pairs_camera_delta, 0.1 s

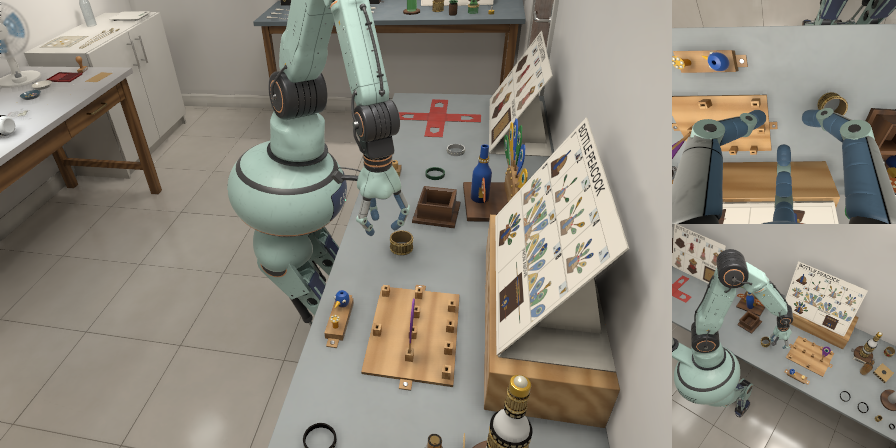R 99 -2 1187, 8 80 59, 69 -47 54, 48, tips 0 -32 146, 28 16 146, -28 16 146. Base. Camera 1650, -8 -80 -59

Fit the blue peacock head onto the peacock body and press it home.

position x=-27 y=+34 z=-12 rotation rx=+0.2 ry=+7.4 rz=+6.0 grip=-1 thumb thumb_x=+0 thumb_y=+1 thumb_z=+0 index index_x=+0 index_y=+0 index_z=+0 middle middle_x=+0 middle_y=+0 middle_z=+0
